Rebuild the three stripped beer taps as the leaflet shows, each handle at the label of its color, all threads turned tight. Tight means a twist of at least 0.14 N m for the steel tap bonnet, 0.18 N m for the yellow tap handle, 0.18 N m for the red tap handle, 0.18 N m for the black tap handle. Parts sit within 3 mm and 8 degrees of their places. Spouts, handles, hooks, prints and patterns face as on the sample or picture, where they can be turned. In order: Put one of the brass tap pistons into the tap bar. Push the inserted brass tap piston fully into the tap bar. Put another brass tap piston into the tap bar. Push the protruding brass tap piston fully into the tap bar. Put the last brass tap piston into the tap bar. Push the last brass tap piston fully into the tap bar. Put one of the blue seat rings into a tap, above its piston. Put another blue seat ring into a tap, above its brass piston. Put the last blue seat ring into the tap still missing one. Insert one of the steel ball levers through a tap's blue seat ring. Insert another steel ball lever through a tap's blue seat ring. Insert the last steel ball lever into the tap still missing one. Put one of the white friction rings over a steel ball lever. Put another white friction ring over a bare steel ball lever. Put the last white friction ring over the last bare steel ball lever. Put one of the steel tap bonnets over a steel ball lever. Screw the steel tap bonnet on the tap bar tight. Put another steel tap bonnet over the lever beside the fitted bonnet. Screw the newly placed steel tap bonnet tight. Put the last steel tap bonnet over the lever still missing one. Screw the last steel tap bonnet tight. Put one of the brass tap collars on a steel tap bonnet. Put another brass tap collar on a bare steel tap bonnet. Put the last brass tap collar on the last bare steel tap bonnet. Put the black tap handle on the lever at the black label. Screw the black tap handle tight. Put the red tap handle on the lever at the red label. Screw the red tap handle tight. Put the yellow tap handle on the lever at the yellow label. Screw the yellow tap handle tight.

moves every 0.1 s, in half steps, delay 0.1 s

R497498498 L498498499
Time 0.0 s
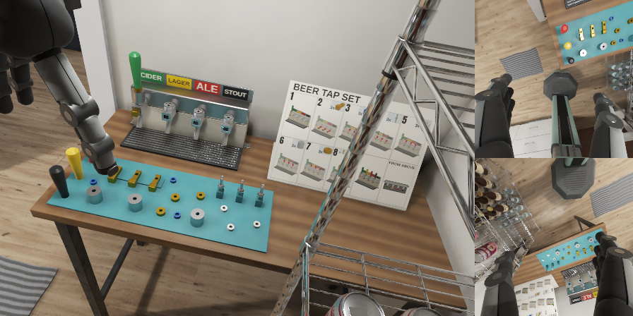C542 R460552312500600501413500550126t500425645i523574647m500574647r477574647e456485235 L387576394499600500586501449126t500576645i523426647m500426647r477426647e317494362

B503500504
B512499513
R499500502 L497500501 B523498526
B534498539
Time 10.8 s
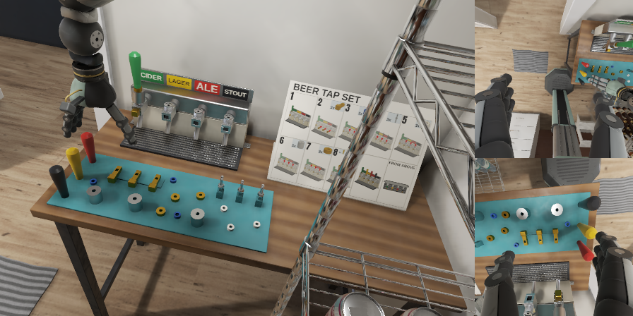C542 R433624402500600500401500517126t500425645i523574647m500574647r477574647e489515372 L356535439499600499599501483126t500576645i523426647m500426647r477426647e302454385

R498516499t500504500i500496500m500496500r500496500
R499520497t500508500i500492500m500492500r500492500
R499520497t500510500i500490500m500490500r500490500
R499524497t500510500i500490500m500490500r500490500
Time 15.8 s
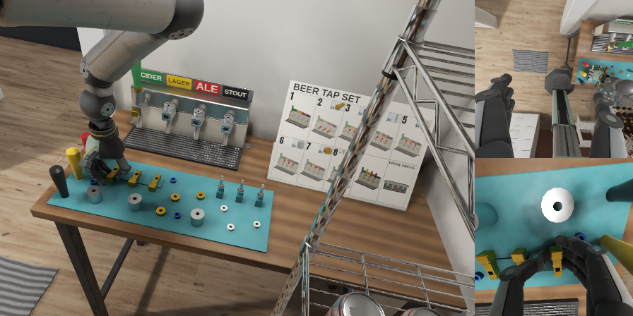C542 R433664404500600500401500517013t500490641i523506642m500521647r477518646e480540376 L356535439499600499599501483126t500576645i523426647m500426647r477426647e302454385

R520454499t500516492i500499501r500488496
R549450499t500515493i500501501e544470474
R579456501t500514494i500502501m500476491r500490497e563480454
R596460505t500513494i500502501m500478491
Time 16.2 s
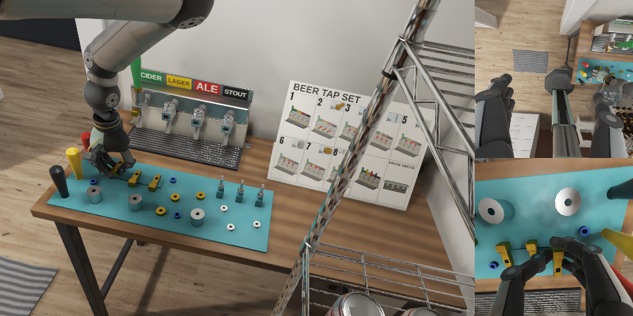C542 R441655405500600501401500517014t500489642i523503642m500521647r477517646e489534371 L356536439499600499599501483126t500576645i523426647m500426647r477426647e302454385

R600464506t500512494i500502501m500479492r500492497
R599466504t500511495i500502501m500480493r500493498
R597466503t500510496i500502501m500481493r500494498
R598462506500500500500t500510496i500502501e539486449
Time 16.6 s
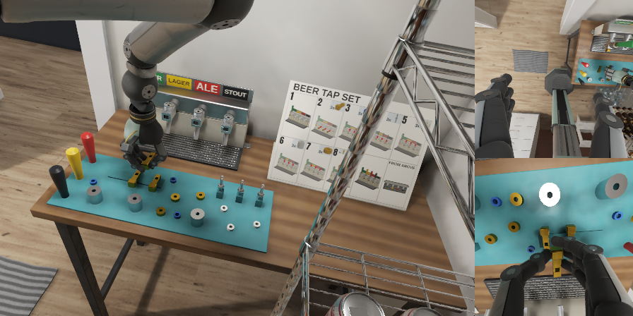C542 R461649406500600501401500517014t500488643i523505642m500520647r477517646e498529362 L357535439499600499599501483126t500576645i523426647m500426647r477426647e302454384

R599462504t500510496i500502501m500482493r500495498e534484453
R600466503t500510496m500483494r500496499
R599464507t500509496i500502501m500484494
R596464512t500508496r500497499
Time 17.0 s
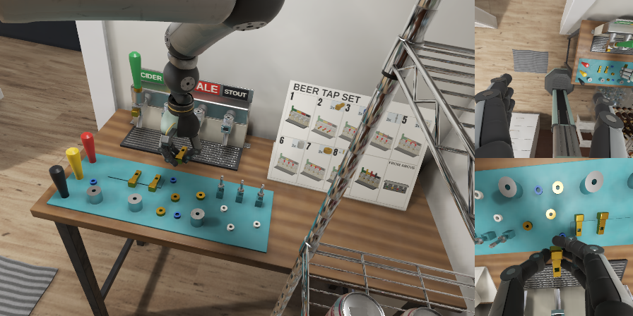C542 R485640407500600500401500517014t500487643i523507643m500519647r477517646e507524349 L357535439499600499599501483126t500576645i523426647m500426647r477426647e302454385

R588468517t500508497
R566476531t500509497m500483494r500496499
R547482542
R523490540t500510496
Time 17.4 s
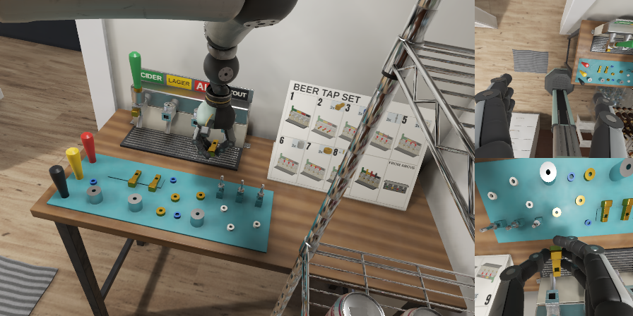C542 R502635411499600500401499517015t500486644i523508644m500518647r477516646e508522348 L357535439499600499599501483126t500576645i523426647m500426647r477426647e302454385

R509494530
R501496513t500510496m500486495r500498499
R501496503501498498500t500509497r500499500
hold
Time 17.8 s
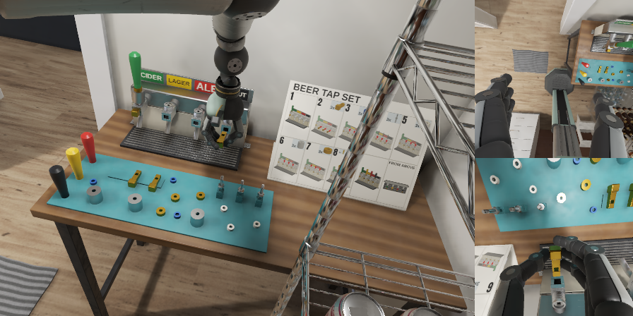C542 R506634418500600500401500517015t500486644i523508644m500518647r477516646e505523354 L357536439499600499599501483126t500576645i523426647m500426647r477426647e302454385

Rt500508497
hold
R496498499i500501501m500487496
Rt500507498i500502501r500499500
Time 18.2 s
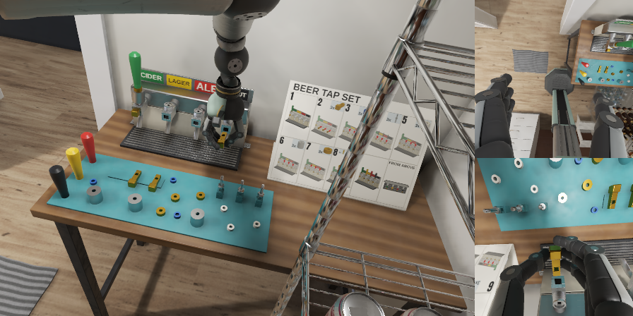C542 R506634418500600500401500516015t500485644i523508644m500518647r477516646e505523354 L357535439499600499599501483126t500576645i523426647m500426647r477426647e302454385

hold
Rt500506498m500488496
R497496498t500506498m500490497r500501500
Rt500505498i500501500m500491497
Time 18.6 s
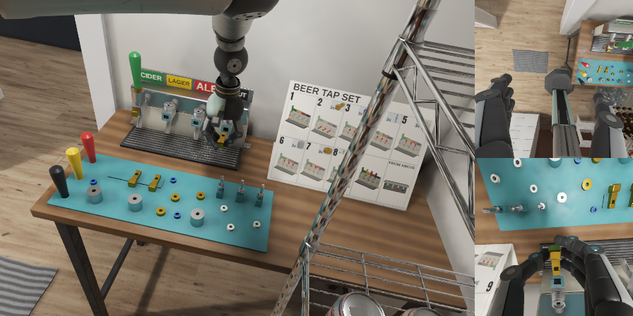C542 R506634418500600500401500516015t500485645i523510645m500518647r477516646e505523354 L357535439499600499599501483126t500576645i523426647m500426647r477426647e302454385

R497496498t500504498i500502500r500498499
Rt500504499m500491497
hold
Rt500507497i500499500m500490496r500498499
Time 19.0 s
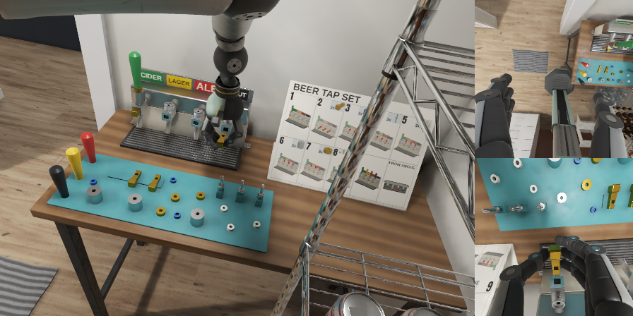C542 R506634418500600500401500516016t500484645i523511645m500518647r477516646e505523354 L357535439499600499599501483126t500576645i523426647m500426647r477426647e302454385

hold
Rt500508497
Ri500499500m500489496r500498500
Rt500508497i500499500
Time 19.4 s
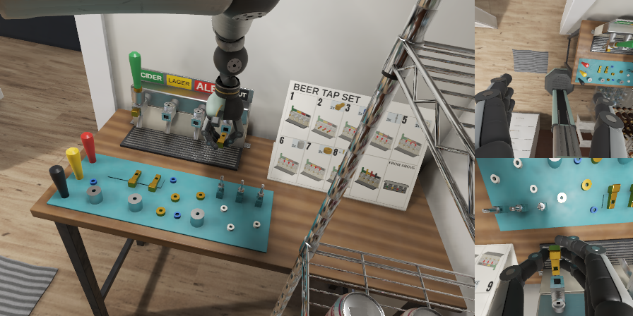C542 R506634418500600500401500516015t500484645i523510645m500517647r477515645e505522354 L357535439499600499599501483126t500576645i523426647m500426647r477426647e302454385

hold
hold
R500498507503500499500
R500500517506498499500
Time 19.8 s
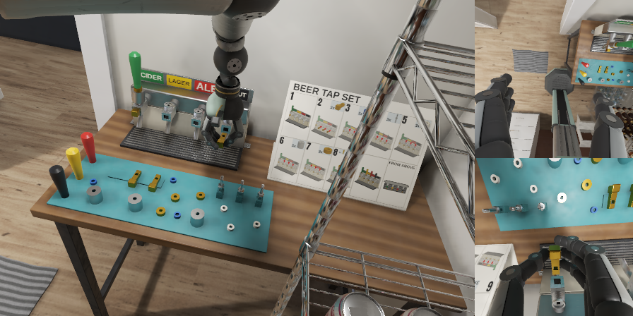C542 R506634418500600500401500516015t500484645i523510645m500517647r477515646e505523354 L357535439499600499599501483126t500576645i523426647m500426647r477426647e302454385

R500500522506498499500t500507498
R501500520506498499500i500501500
R500498514t500506498r500499499
R499498509m500490497r500499500
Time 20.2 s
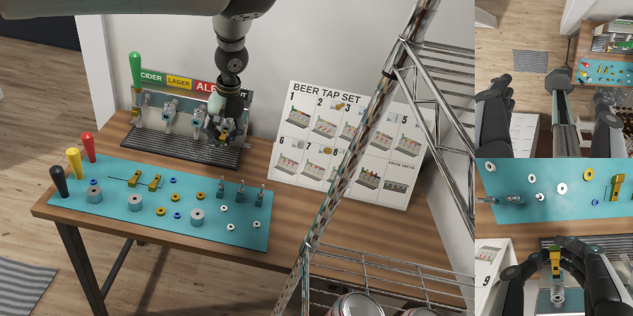C542 R506635422500600504401500515015t500484645i523510645m500517647r477515646e504523355 L357535439499600499599501483126t500576645i523426647m500426647r477426647e302454385

R499498504
R498500503e490500515
R498500503t500506498m500491497e489496517
R498498506e489500517
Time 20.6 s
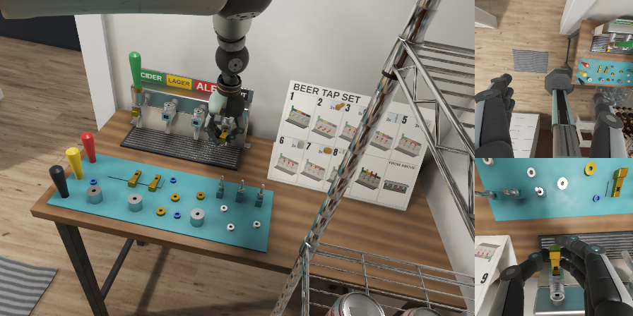C542 R507635424500600505401500515015t500484645i523510645m500517647r477515646e502523357 L357535439499600499599501483126t500576645i523426647m500426647r477426647e302453385

R500496507t500505498r500500499e491506513
R500496507m500492497
Ri500501501
Rt500506498m500491497r500499500
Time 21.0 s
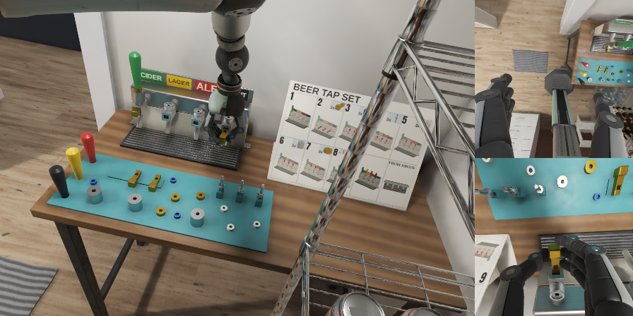C542 R507635425500600504401500515016t500484645i523510645m500517647r477516646e501524358 L357535439499600499599501483126t500576645i523426647m500426647r477426647e302454385

Rt500507498i500499500m500490497r500498500
hold
hold
R496494492t500506498m500491497
